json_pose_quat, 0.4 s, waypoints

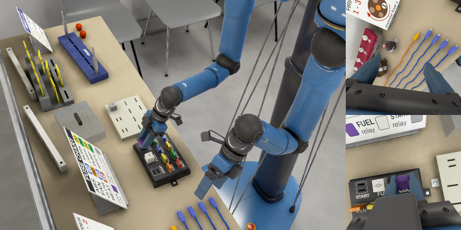R 507 -113 74, 51 0 -86, -1 -100 0, 27. L 459 271 256, 50 7 -87, -81 -33 -49, 94. Base. Camera 846 779 1216, -32 -61 -72, -89 45 1
{"right": {"position": [0.507, -0.113, 0.074], "rotation": [0.001, 0.964, -0.004, 0.266], "gripper": 0.027}, "left": {"position": [0.459, 0.271, 0.256], "rotation": [0.176, -0.792, 0.553, -0.191], "gripper": 0.094}, "base": [0.000, 0.000, 0.000]}

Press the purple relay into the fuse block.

{"right": {"position": [0.508, -0.113, 0.059], "gripper": 0.019}}
